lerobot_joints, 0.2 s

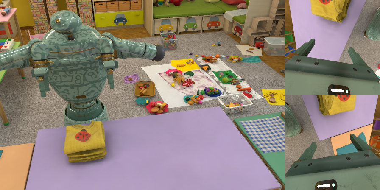R joints 123 39 -74 124 141 -129 41, 469 -139 1010, 33 0 -94, 94 1 33, 110. L joints 118 46 -68 126 144 -135 41, 473 179 1012, 34 0 -94, -94 -1 -34, 110. Torso joints 169. Base. Camera 1599 106 1683, -82 17 -55, 21 98 -1
{"right_j1.pos": 122.9, "right_j2.pos": 39.1, "right_j3.pos": -74.2, "right_j4.pos": 124.5, "right_j5.pos": 141.5, "right_j6.pos": -128.6, "right_j7.pos": 41.3, "right_grip.pos": 100, "left_j1.pos": 117.5, "left_j2.pos": 45.6, "left_j3.pos": -67.6, "left_j4.pos": 126.3, "left_j5.pos": 144.0, "left_j6.pos": -135.1, "left_j7.pos": 40.7, "left_grip.pos": 100, "t1.pos": 168.8, "forward.pos": 0.0, "left.pos": 0.0, "turn_left.pos": 0.0}

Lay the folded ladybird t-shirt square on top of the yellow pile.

{"done": true}
